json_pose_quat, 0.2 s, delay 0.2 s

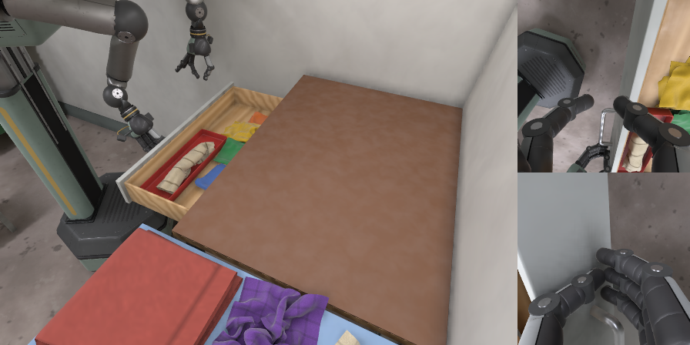R 387 -183 717, 52 -32 -79, -68 40 -61, 0, tips 0 -7 144, 23 2 146, 0 7 147, -23 2 145. L 531 110 853, -7 -11 -99, 86 -51 0, 19, tips 0 19 145, 23 -103 129, 0 -18 147, -23 -101 131. Base. Camera 688 -1056 1429, 4 71 -70, 100 -7 -2
{"right": {"position": [0.387, -0.183, 0.717], "rotation": [0.156, -0.468, 0.823, -0.282], "gripper": 0.000, "thumb": [0.000, -0.007, 0.144], "index": [0.023, 0.002, 0.146], "middle": [0.000, 0.007, 0.147], "ring": [-0.023, 0.002, 0.145]}, "left": {"position": [0.531, 0.110, 0.853], "rotation": [0.032, 0.868, 0.493, -0.057], "gripper": 0.019, "thumb": [0.000, 0.019, 0.145], "index": [0.023, -0.103, 0.129], "middle": [0.000, -0.018, 0.147], "ring": [-0.023, -0.101, 0.131]}, "base": [0.000, 0.000, 0.000]}

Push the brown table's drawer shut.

{"right": {"position": [0.399, -0.191, 0.716], "rotation": [0.160, -0.467, 0.821, -0.286], "thumb": [0.000, -0.005, 0.143], "middle": [0.000, 0.003, 0.146]}, "left": {"position": [0.532, 0.110, 0.853], "gripper": 0.020, "thumb": [0.000, 0.020, 0.145], "middle": [0.000, -0.019, 0.147], "ring": [-0.023, -0.103, 0.129]}}
